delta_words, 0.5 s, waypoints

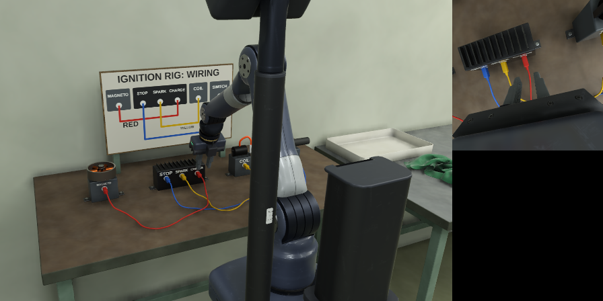R -67 587 1344, -16 94 32, 90 1 43, 28. Base. Camera 688, 1 37 93, 100 -2 0

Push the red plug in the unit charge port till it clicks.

R right 20 up 65 near 45 tipaway 0 B500500500
